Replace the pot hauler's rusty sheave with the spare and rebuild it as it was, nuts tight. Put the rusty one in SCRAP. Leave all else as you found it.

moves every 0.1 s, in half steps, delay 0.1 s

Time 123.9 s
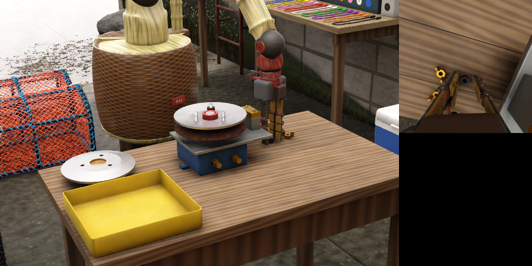C521 R544674677500600500427500431034e502525733

hold
R498480500
R498462500
R498434500500504500500
R496414504500508500500
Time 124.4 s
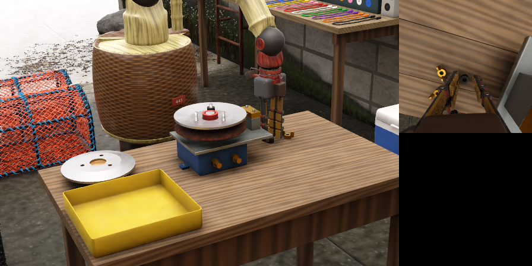C521 R544669677500600500427500431034e500520735

R498386500500510500500
R494376501500512500500
R485380494500514500500
R469396488502516500500
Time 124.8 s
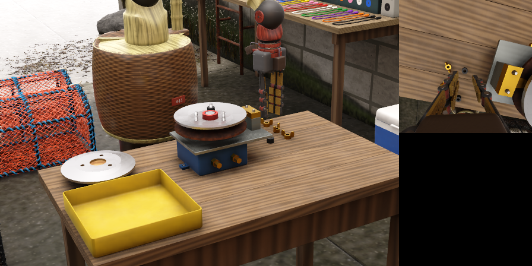C521 R544646677501600499422500437034e493506743

R450420478502520500500
R431438470502524500500
R408462463502530500500
R392478456500532500500
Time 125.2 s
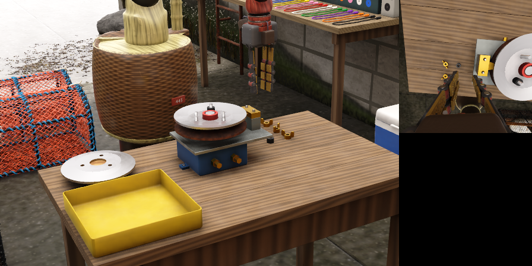C521 R533630672501600500413501450034e484499745

R385492453500534502500
R387496453500532502500
R402498459500528502500
R423502469500522502500
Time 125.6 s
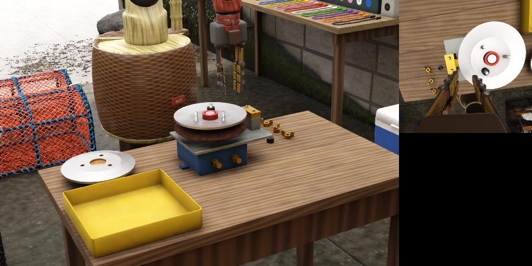C521 R509629662501600500404501472034e473498741

R452512482500514502500
R475522491500508502500
R492534499
R500540502
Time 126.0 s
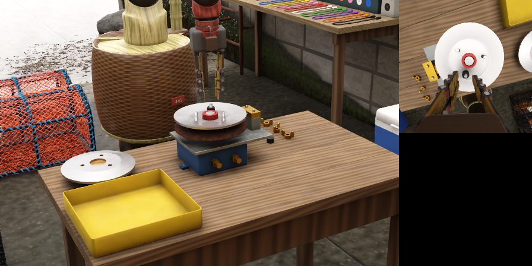C521 R500633658500600501402501482034e471501737

R502536504498500500500
R500526502498500500466
R498514504
hold
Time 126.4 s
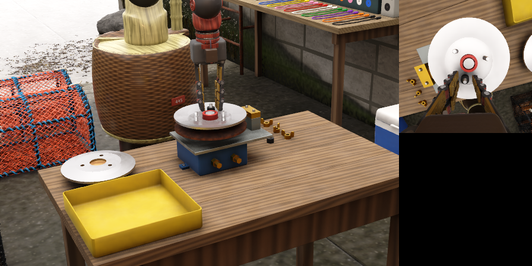C521 R500640658500600500402500482034e472503735

hold
hold
hold
hold
